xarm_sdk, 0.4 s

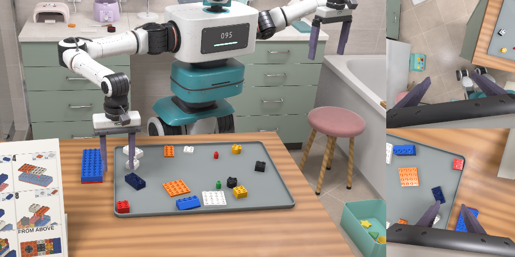R 397 -520 67, 0 0 -100, -25 -97 0, 66. L 364 288 297, 0 0 -100, 0 -100 0, 128. Base. Camera 1511 -936 838, -75 45 -48, 49 87 5
right.set_servo_cartesian([397.0, -519.7, 67.4, -180.0, 0.1, -14.3])
right.set_gripper_position(435)
left.set_servo_cartesian([363.9, 288.1, 297.3, -180.0, 0.0, 0.0])
left.set_gripper_position(850)
base.move(0.0, 0.0, 0.0)

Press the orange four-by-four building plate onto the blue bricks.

right.set_servo_cartesian([452.1, -446.9, 66.9, -179.7, 0.0, -8.6])
left.set_servo_cartesian([363.9, 288.4, 297.1, -180.0, 0.0, 0.0])
